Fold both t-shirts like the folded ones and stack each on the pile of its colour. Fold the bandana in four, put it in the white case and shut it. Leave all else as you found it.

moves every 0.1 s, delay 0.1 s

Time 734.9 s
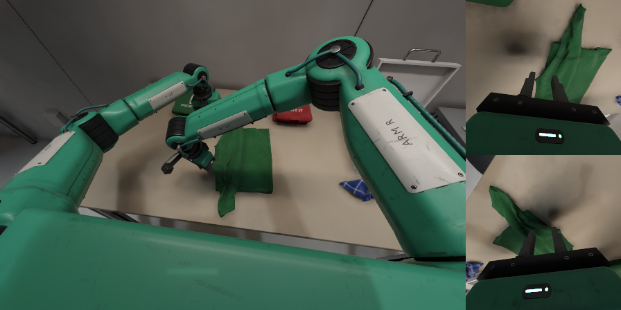C555 R476647334521598506417514554034e547549323 L482647393524597491596475486035e405594330 E508555

R497506517497485492500e486523498 L495506480496500496500e490511490
R497507517497485492500e486525497 L496506481496500495500
R497510516497485492500e487528496 L496510479496500496500
R498507517497487493500e486527496 L497507482497500496500
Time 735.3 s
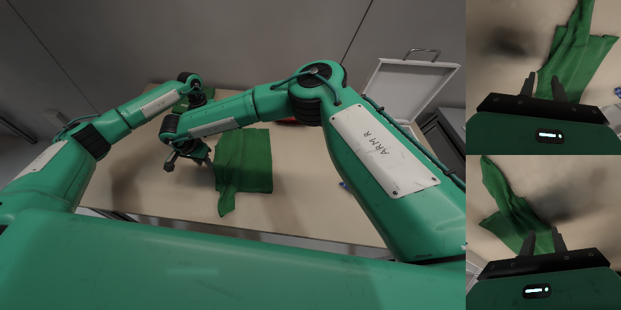C555 R475651342531595507410527533034e542558323 L479651385530594485594468488035e399598325 E508555

R498508513497488494500e488525495 L498508483497501496500
R499506509498491495500e490517495 L499507487
R500503506499494497500 L499503492499500498500
R501502503500497498500 L500502494
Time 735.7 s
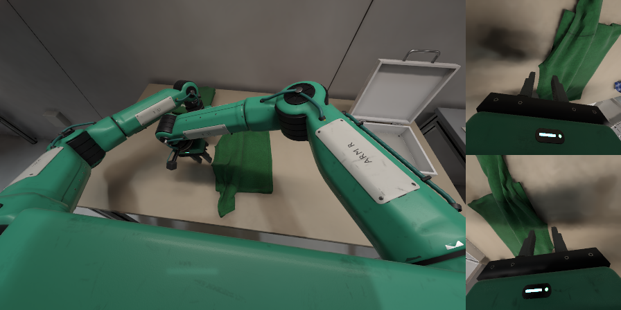C555 R474654347538592508408536518034e537568321 L478654379534592482592464489035e395602321 E508555

hold
hold
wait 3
R501498498 L502499500
hold
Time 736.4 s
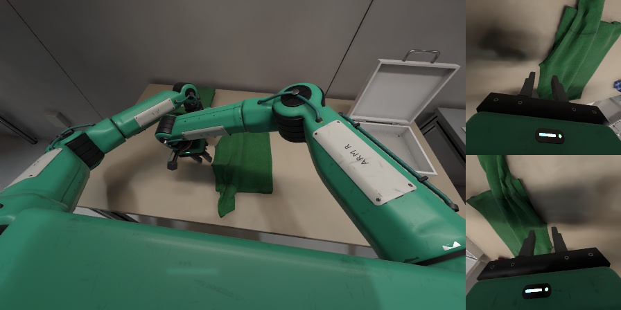C555 R474655348539592508409537516034e536568321 L478655378535592481592463489035e394602321 E508555

hold
hold
R503502500 L502501498500500500497
R506506500500500500497 L504505497
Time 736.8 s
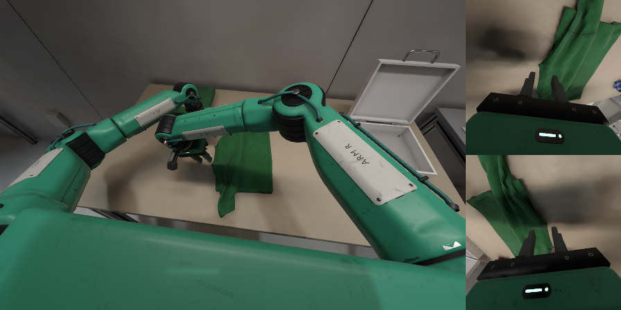C555 R474655348539592508409537516034e536568321 L478655379535592481592463489035e395602321 E508555

R509510501e507514500 L506510496
R511513501500500500497e509521500 L507513496
R511516501e508520499 L507516496
R509516501500500500500 L507516496
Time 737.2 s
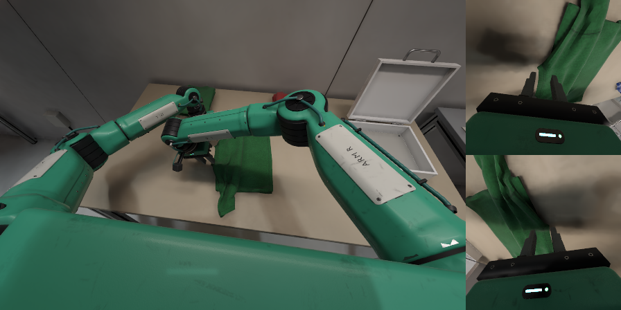C555 R478659348539592508409537516030e539572321 L480659377535592481592463489032e396604321 E508555

R507515500 L506514496500500500500
R505513500 L505512497
R504510500 L503510498
R503506500 L502507498
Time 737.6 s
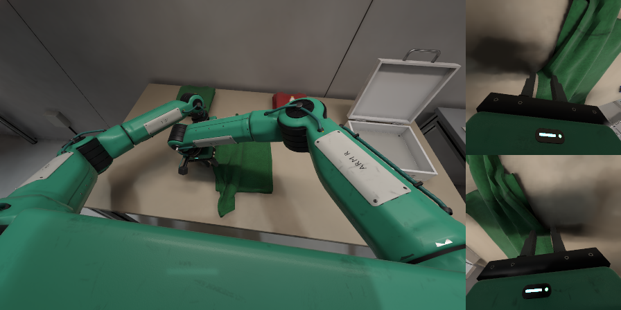C555 R480666349539592508409537516030e540577320 L483666376535592481592462489032e398607320 E508555

R502503499
L501500498
hold
L501499499
R501499499500500500495 L501499499500500500493
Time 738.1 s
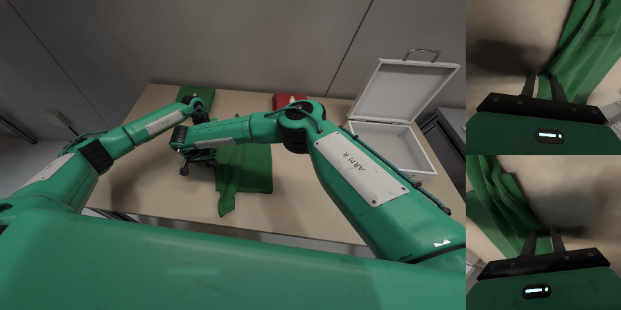C555 R481667349539592508409537516030e540578320 L483667376535592481592462489032e399607320 E508555

R500499499
R500500499500500500495 L500500499500500500496
hold
R500501499500500500495 L500500499500500500495
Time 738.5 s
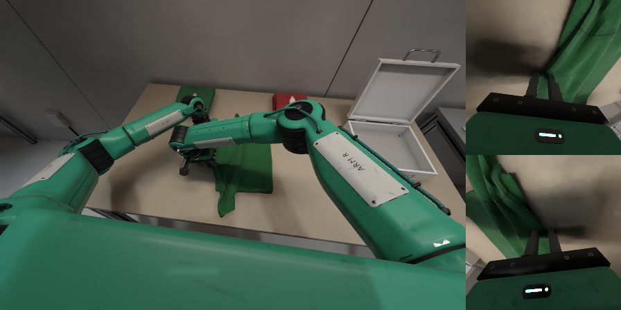C555 R480668349539592508409538516020e540578320 L483668376535592481592462489020e399608320 E508555

L500500499
R500500499500500500495 L500500499500500500495
R500500499 L500500499
R500500499500500500497 L500500499500500501497
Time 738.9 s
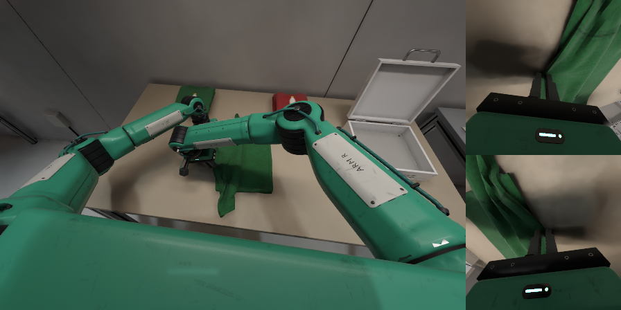C555 R480668349539592508409538516010e539579320 L483668376535592481592462489010e399608320 E508555

R500500499 L499500499
R499500499 L498500500
hold
hold
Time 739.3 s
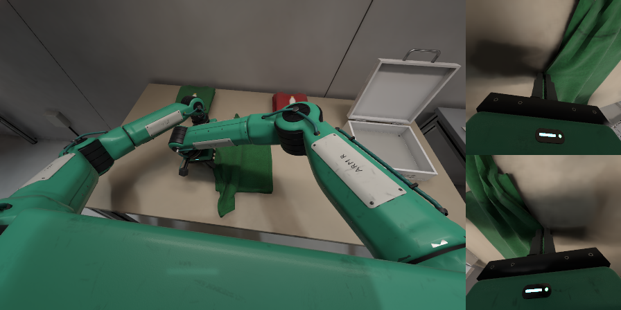C555 R479669349539592507409538516005e539579319 L482669376535592481592463489005e399608320 E508555

R501499499501500500495 L501499499500500500495
hold
L500500499
R500499500
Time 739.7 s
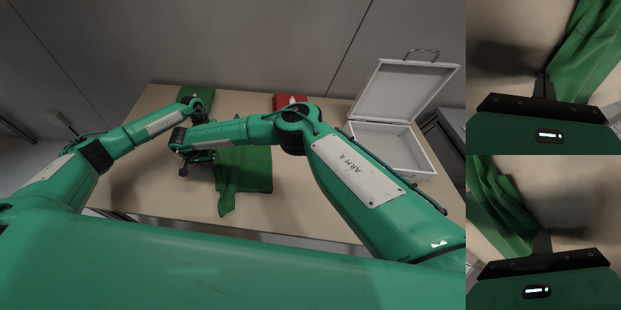C555 R479669349539592508409538516000e539579319 L482668377535592481592463489002e399608320 E508555

hold
hold
hold
R501497499500500502510
R502494498500500503522
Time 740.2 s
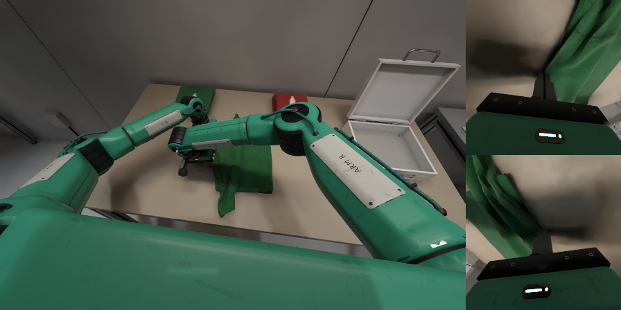C555 R479669350539592508409538516000e538579319 L482668377535592481592463489002e399608320 E508555

R503491499500500505500
R503489499501500507510
R502489499501499508500
R502491499500499508504
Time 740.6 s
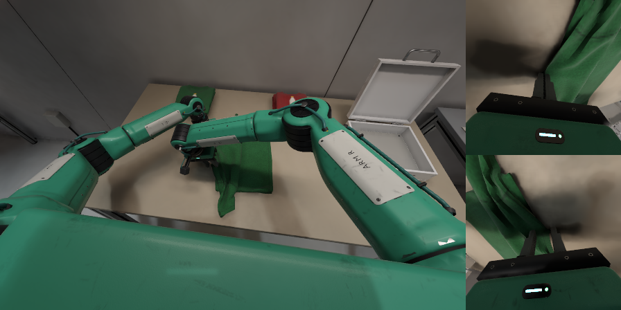C555 R480666349533594509406531516032e544577321 L482668377535592481592462489002e399608320 E508555

R502493499499500507500
R502495498500500505500
R501497498500500503500
R501498499
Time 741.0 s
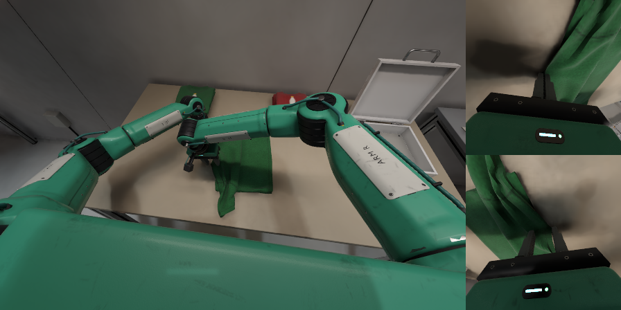C555 R480663349523597509404522516036e551575323 L482668377535592481592463489002e398608320 E508555

hold
hold
R502502500499500503497
R503504500499500505494
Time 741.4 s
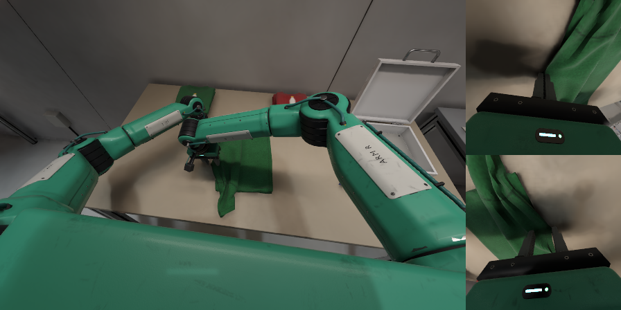C555 R480663349522597509403521516036e552575323 L482668377535592481592463489002e398608320 E508555

R503508500499500506500
R503510499499500506500
R502511499499500504500
R502509499
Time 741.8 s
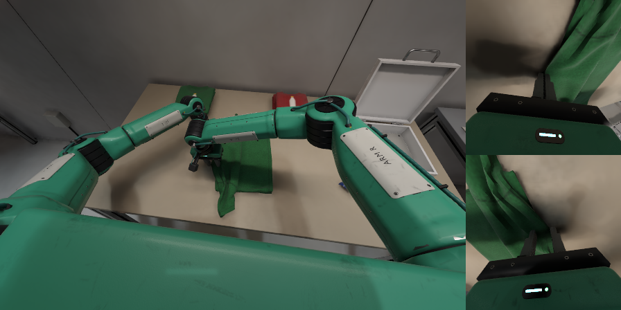C555 R481666350515599507402513516030e557577323 L481668377535592481592463489002e398608320 E508555

R501507499
R501504499
hold
R501501499
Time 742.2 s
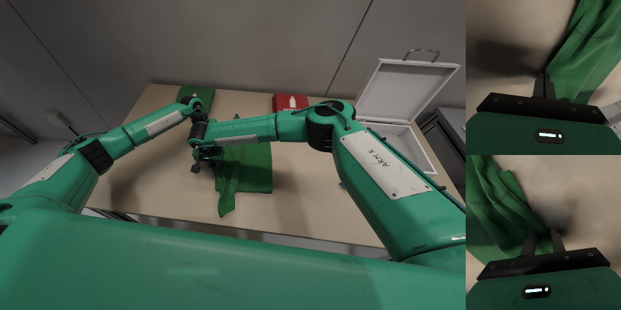C555 R481669350513599507402512515030e557579322 L482668377535592481592463489002e398608320 E508555

hold
hold
R501500499500500500495
R502501499500500500490
R502501499
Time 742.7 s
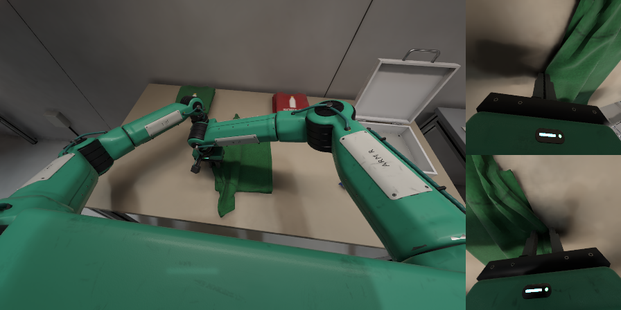C555 R482669350514599507402513515020e557579322 L481668377535592481592463489002e398608320 E508555

R502501499500500501495
R503501499
R503501499500500500495
hold
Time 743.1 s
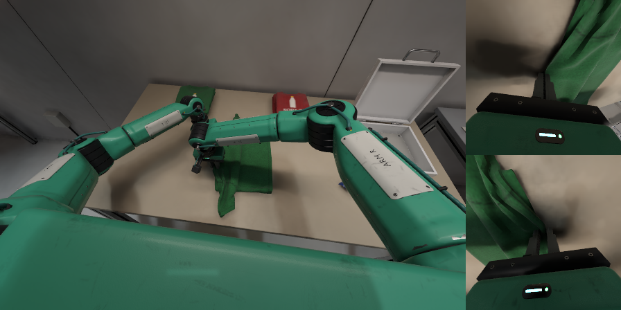C555 R482669350513599506402512515011e558579322 L481668377535592481592463489002e398608320 E508555

R502502499500500500497
hold
R502502498500500501495
R503502498
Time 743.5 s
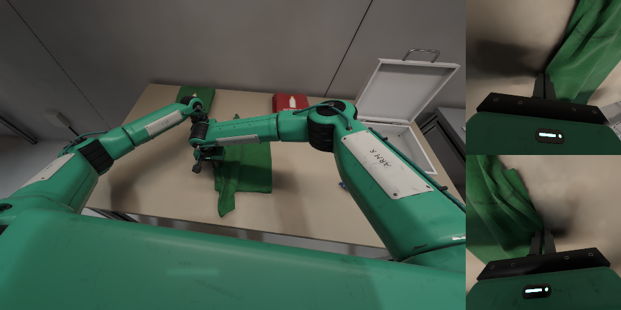C555 R483669350514599506402512515003e558579322 L481668377535592481592463489002e398608320 E508555

hold
hold
R502502499
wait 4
R500497499501500499500 L500496499501500501500
R499491499 L499491499
